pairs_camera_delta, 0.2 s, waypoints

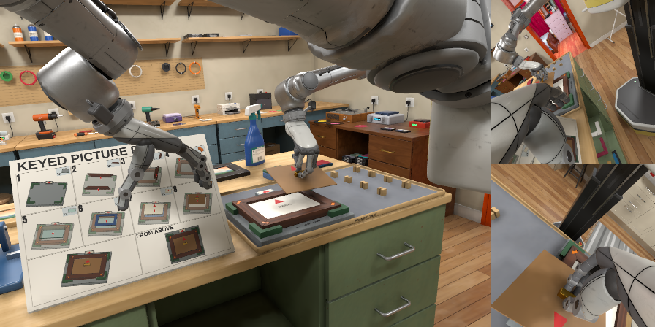R 165 22 981, -12 85 51, 42 51 -75, 6, tips 17 40 134, 26 62 135, 7 63 135, -11 47 60. L -136 57 577, 7 96 26, -79 21 -58, 104, tips 7 24 126, 25 -126 126, 7 -127 126, -12 -127 123. Base. Camera 1266, -7 -96 -26

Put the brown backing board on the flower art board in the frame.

R: position x=-27 y=+12 z=-29 rotation rx=-8.6 ry=+1.1 rz=-3.7 grip=-6 thumb thumb_x=+2 thumb_y=+23 thumb_z=-10 index index_x=-3 index_y=-12 index_z=-5 middle middle_x=-1 middle_y=-11 middle_z=-5 | L: position x=+1 y=-1 z=+0 rotation rx=+0.0 ry=-0.5 rz=-0.4 grip=-1 thumb thumb_x=+0 thumb_y=+1 thumb_z=+0 index index_x=+1 index_y=+0 index_z=-1 middle middle_x=+0 middle_y=+0 middle_z=+0 ring ring_x=+0 ring_y=-1 ring_z=+0 | base forward=+0 left=+0 turn_left=+0.0
